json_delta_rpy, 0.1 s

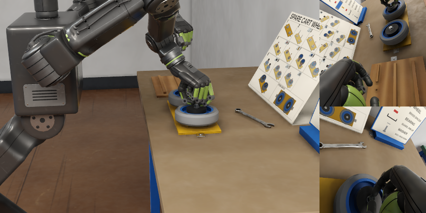R 428 -65 49, 1 1 -100, 86 -51 0, 2, tips 17 34 106, 18 58 108, 7 45 62, -10 43 55, -22 42 51. L 425 370 119, -1 -1 -100, -50 86 0, 11, tips 17 -28 106, 17 -66 108, 6 -44 74, -9 -40 66, -21 -39 59. Base. Camera 206 -1454 508, 8 95 -31, 100 -9 -2

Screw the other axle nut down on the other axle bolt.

{"right": {"position": {"x": -0.6, "y": -0.2, "z": -0.5}, "rotation": {"roll": 0.2, "pitch": 0.0, "yaw": -11.8}, "grip": 0.00}}
